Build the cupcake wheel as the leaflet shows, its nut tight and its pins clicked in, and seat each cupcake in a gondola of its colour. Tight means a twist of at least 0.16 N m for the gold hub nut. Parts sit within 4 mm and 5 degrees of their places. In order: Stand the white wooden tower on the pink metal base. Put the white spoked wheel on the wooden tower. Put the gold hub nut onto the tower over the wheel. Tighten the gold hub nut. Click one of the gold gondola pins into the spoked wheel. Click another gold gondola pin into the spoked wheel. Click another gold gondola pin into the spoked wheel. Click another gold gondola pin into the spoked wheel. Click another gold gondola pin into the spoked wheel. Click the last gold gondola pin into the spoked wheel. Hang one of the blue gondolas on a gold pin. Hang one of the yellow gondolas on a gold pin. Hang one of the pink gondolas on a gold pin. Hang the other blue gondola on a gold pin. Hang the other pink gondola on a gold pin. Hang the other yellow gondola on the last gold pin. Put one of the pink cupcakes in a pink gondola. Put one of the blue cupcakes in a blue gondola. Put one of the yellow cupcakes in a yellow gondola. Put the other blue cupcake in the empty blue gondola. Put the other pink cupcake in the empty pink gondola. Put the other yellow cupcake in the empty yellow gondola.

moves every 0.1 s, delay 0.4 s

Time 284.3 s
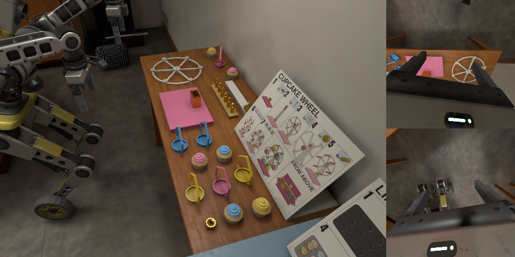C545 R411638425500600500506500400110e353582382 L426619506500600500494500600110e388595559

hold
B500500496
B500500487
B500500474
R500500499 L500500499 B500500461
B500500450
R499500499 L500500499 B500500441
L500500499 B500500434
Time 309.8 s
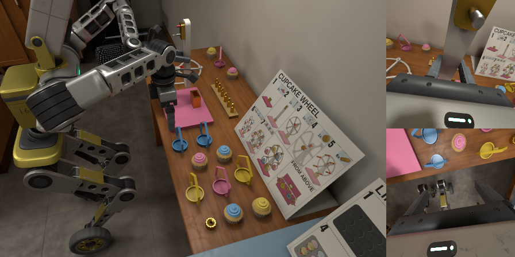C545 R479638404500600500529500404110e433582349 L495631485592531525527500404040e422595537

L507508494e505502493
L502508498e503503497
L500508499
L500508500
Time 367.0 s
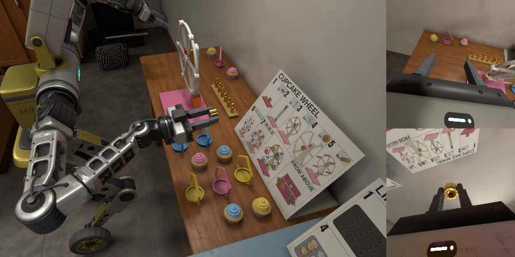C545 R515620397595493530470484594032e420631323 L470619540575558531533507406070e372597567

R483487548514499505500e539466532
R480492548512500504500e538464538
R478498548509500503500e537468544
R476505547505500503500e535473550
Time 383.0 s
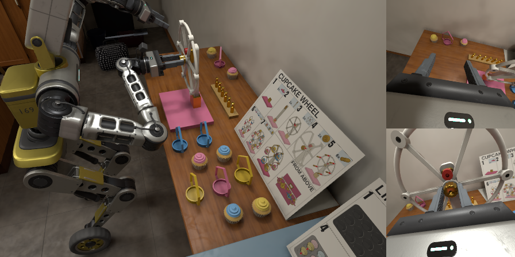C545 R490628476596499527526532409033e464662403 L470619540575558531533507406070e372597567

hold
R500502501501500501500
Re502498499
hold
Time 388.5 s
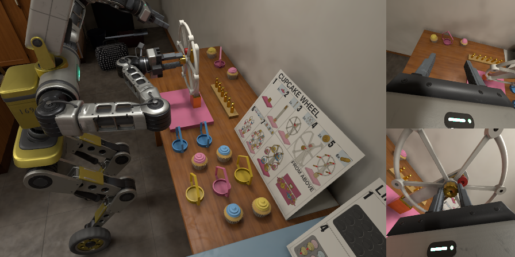C545 R490628477596499527510409459032e472637399 L470619540575558531533507406070e372597567

R500502501548499514500
R500503501548499514500e485533509
R499503501549499515500
R500503502549499515500e481532512
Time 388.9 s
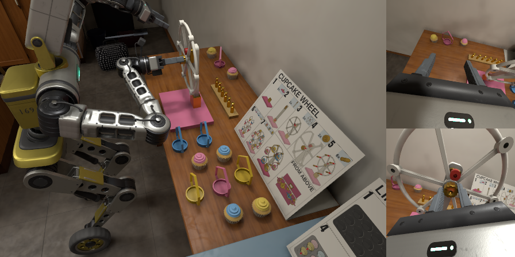C545 R490628476596498527526475406032e468653401 L470619540575558531533507406070e372597567

R500502502545499513500
R500502501528499508500
hold
hold
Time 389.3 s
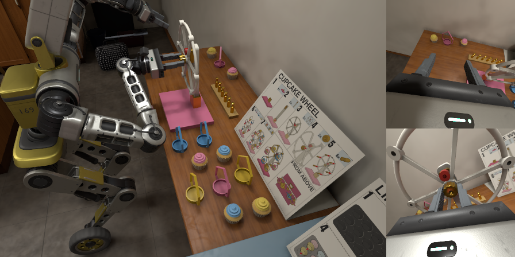C545 R490628476596499527523551417032e461668406 L470618540575558531533507406070e372597567

hold
R500500500500500500500
hold
hold
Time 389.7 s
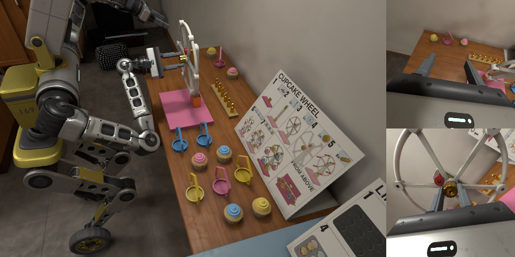C545 R490628476596499527519572433032e457672408 L470619540575558531533507406070e372597567

hold
R500501502479500495515
R499502502458500489514e518476490
R499501501452500487500
R500500500453500487500e518468489
R500500500453500487500
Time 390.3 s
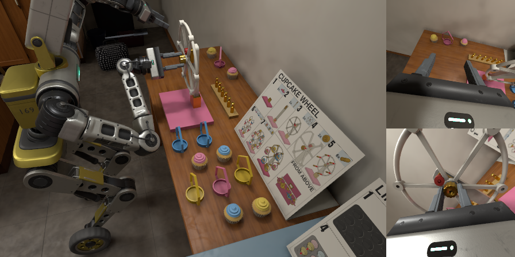C545 R490628476596499527521562425044e459671407 L470618540575558531533507406070e372597567

R500500500453500487500e513467492
R500500501453500488500
R500500500453501488500e510465495
R500500500453501487500
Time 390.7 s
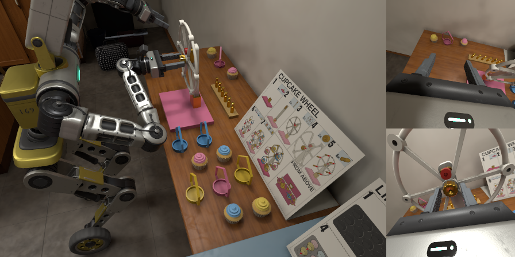C545 R490628476596499527527491404046e467657402 L470618540575558531533507406070e372597567

R500500500453500487500
R500500500453500488500e504465497
R500500500453500487500
R500500500453500487500
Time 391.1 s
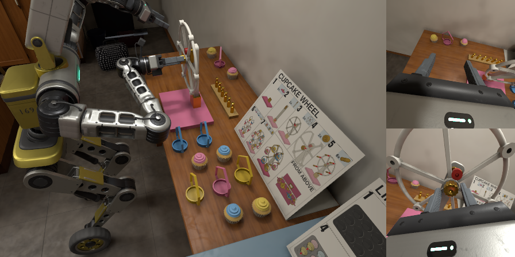C545 R490628477596499527515419443046e471642399 L470619540575558531533507406070e372597567

R500500500457501488500e499466500
R500500500473501493500
R500500500491500498500
hold
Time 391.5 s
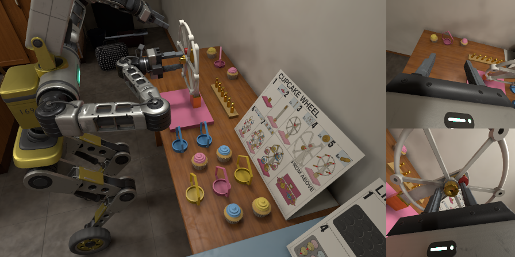C545 R490628476596499527498400503046e472627398 L470619540575558531533507406070e372597567

R500500500501500500483
hold
hold
hold
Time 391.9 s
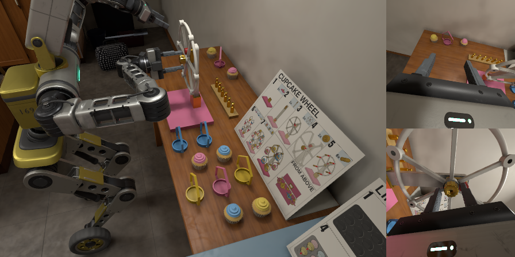C545 R490628476596499527492404526046e471621398 L470619540575558531533507406070e372597567

hold
R500501500500500501495
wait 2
R500501500520500506500
R500501500540499512500
R500501500547499514500e500535501
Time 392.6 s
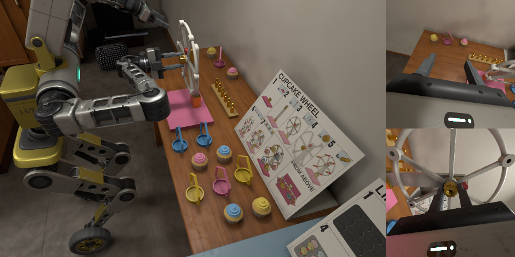C545 R490628476596499527492404526032e471621399 L470619540575558531533507406070e372597567

R500501500548500514500
R500501501548500514500
R500501500548499514500e495533502
R500501500548499514500
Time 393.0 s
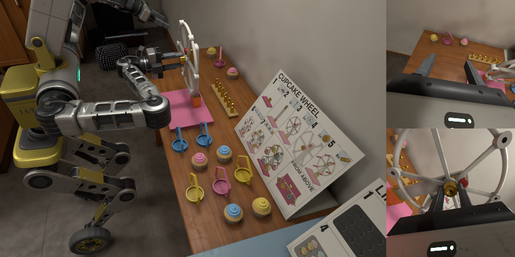C545 R490628477596499527507405470032e472632398 L470619540575558531533507406070e372597567

R500501501548499514500
R500501501548500513500e489535507
R500501500548500513500
R500501500548499514500e485532509
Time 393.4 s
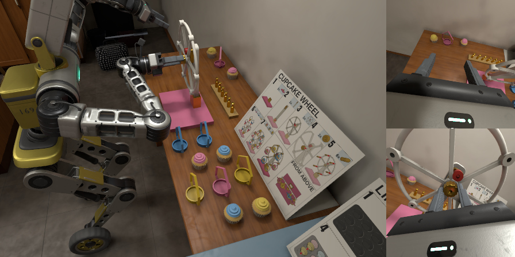C545 R490628476596499527522445420032e470647400 L470618540575558531533507406070e372597567

R500501500548499514500
R500501500548500514500e481531512
R500501500548500514500
R500501500548499514500e477527514
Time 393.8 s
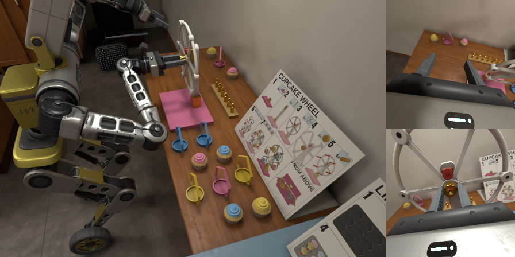C545 R490628477596499527526526407032e464662403 L470619540575558531533507406070e372597567

R500501500544499513500
R500501500527500508500
R500501500510500503500
hold
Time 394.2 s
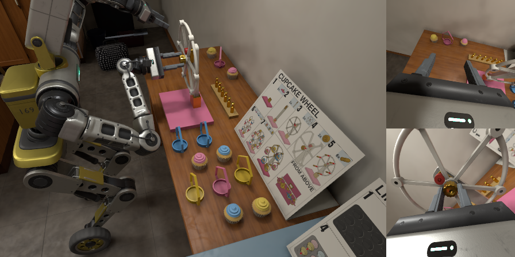C545 R490628477596499527517580443032e455675409 L470619540575558531533507406070e372597567

hold
R500501500478501495514e513487493
R500501500456501488500
R500500500449500486500e526470485
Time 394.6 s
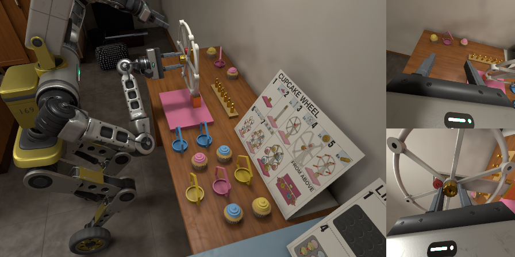C545 R490628477596499527511593464032e451679411 L470618540575558531533507406070e372597567

R500500500448500486500
R501499500448501486500e521467489
R500499500449501486500
R500500500449500486500e516464490
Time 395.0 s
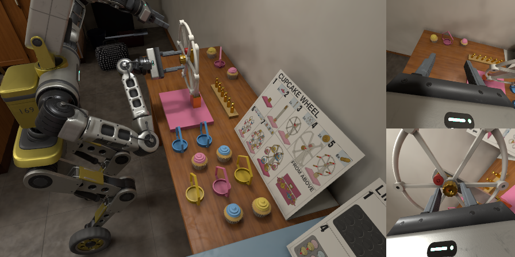C545 R490628477596499527522560423046e459670406 L470619540575558531533507406070e372597567

R500500500449500486500
R500500500449500486500e512461492
R500500500449500486500
R501500499449501486500
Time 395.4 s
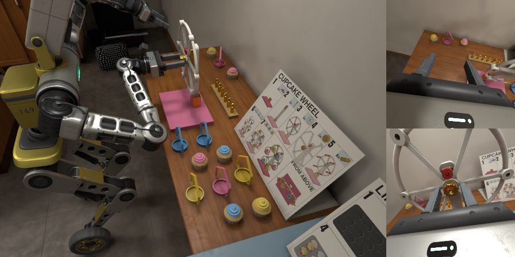C545 R490628477596499527526481405046e467655402 L470618540575558531533507406070e372597567

R500500500448501486500e504461499
R500500501448501487500
R500499500449501487500
R500500500449500486500e498461499
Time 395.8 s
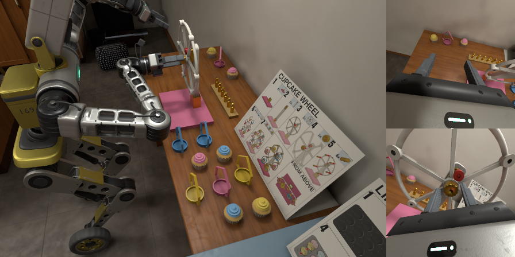C545 R490628476596499527513415449046e471639399 L470619540575558531533507406070e372597567

R500500500452500487500
R500500500471500492500
R500500500491500498500
hold
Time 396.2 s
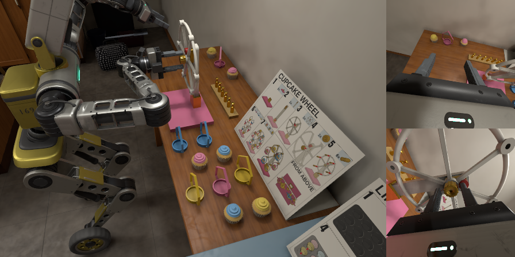C545 R490628477596499527492404525046e472621399 L470619540575558531533507406070e372597567

R500500500500500500483
hold
hold
hold
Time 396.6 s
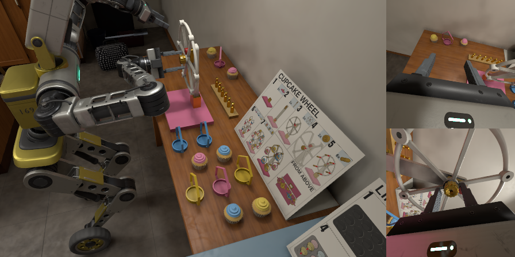C545 R490628476596499527486414549046e471616399 L470619540575558531533507406070e372597567

hold
R500501500500500501495
hold
hold
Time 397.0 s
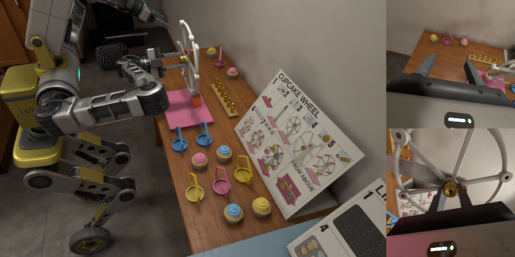C545 R490628476596499527485414549032e471616399 L470619540575558531533507406070e372597567

R500501501522500506500
R500501501543500512500
R500501500550499515500e503535498
R500501499551499515500
R500501500551500515500
R500501500551500515500
R500502500551499515500e494538503
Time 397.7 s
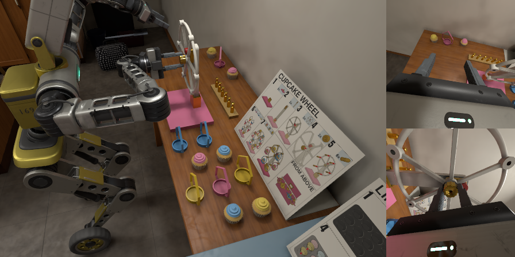C545 R490628477596499527496401510032e472627398 L470619540575558531533507406070e372597567

R500502500551499515500
R500502500550500515500e491535506
R500502500550500515500
R500502500551499515500e485536509
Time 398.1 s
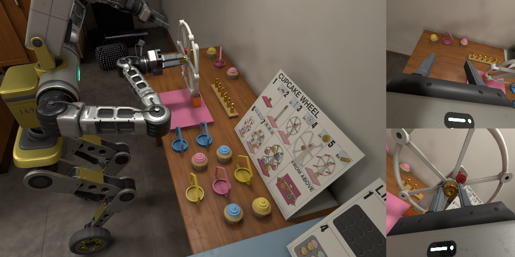C545 R490628477596499527517424438032e471644399 L470618540575558531533507406070e372597567

R500502500551499515500
R500502500551499515500e481533512
R500502500551499515500
R500502501551499515500e477530514
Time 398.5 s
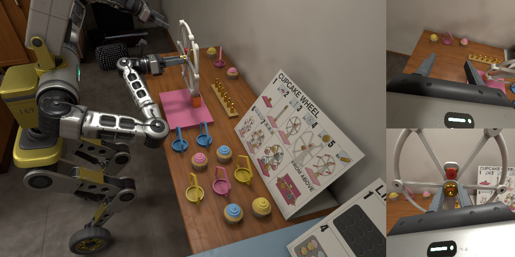C545 R490628477596499527527493404032e465659403 L470619540575558531533507406070e372597567

R500502501547499514500
R500502500529499509500
hold
R500502500502500501500
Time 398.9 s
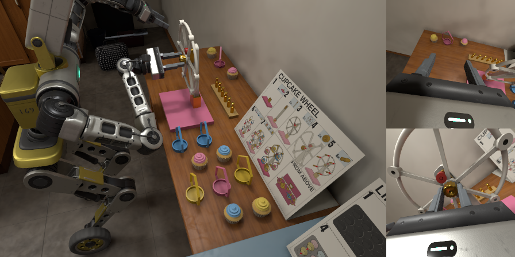C545 R490628477596499527521568429032e456673408 L470619540575558531533507406070e372597567

hold
hold
R500500500500500500500
hold
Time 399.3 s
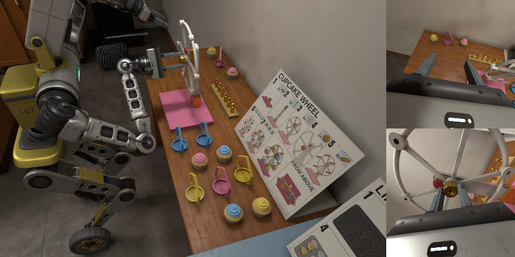C545 R490628477596499527513590458032e452678411 L470618540575558531533507406070e372597567

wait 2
R500501500479500495514
R500501500458500489500e521478487
R500500500451500486500
R500500500451501486500e522470487
R500500500451501487500
